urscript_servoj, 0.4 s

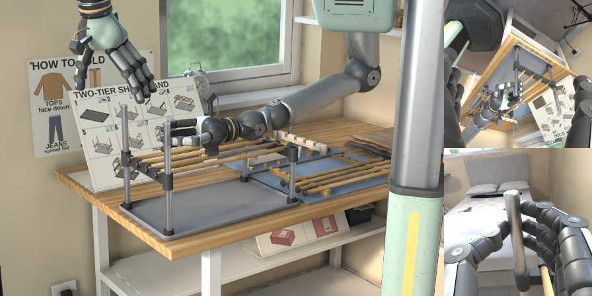R joints -7 14 -45 94 -6 12 94, 431 141 241, 61 79 1, 79 -61 -2, 10, tips 0 -17 144, 23 10 146, 0 11 147, -23 11 146. L joints 126 68 -132 108 -71 23 -60, 460 363 404, -4 -26 -96, 99 -14 0, 126, tips 0 76 145, 23 -74 147, 0 -74 147, -23 -74 147. Torso joints 927. Base. Camera -114 1518 666, 28 -92 -29, -96 -29 1
servoj([-0.1259, 0.2366, -0.7857, 1.6348, -0.1030, 0.2071, 1.6469]) # right
rq_move(235) # right
set_thumb([0.000, -0.017, 0.144]) # right
set_index([0.023, 0.010, 0.146]) # right
set_middle([0.000, 0.011, 0.147]) # right
set_ring([-0.023, 0.011, 0.146]) # right
servoj([2.2060, 1.1790, -2.3086, 1.8857, -1.2330, 0.4063, -1.0391]) # left
rq_move(0) # left
set_thumb([0.000, 0.076, 0.145]) # left
set_index([0.023, -0.074, 0.147]) # left
set_middle([0.000, -0.074, 0.147]) # left
set_ring([-0.023, -0.074, 0.147]) # left
set_torso([0.927])
set_base([0.000, 0.000, 0.0000])

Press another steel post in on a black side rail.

servoj([-0.1327, 0.2440, -0.7842, 1.6446, -0.1039, 0.1956, 1.6472]) # right
rq_move(232) # right
set_thumb([0.000, -0.018, 0.144]) # right
set_index([0.023, 0.012, 0.147]) # right
set_middle([0.000, 0.012, 0.147]) # right
set_ring([-0.023, 0.013, 0.146]) # right
servoj([2.2087, 1.1813, -2.3080, 1.8897, -1.2352, 0.4054, -1.0374]) # left
set_base([0.000, 0.000, -0.0001])
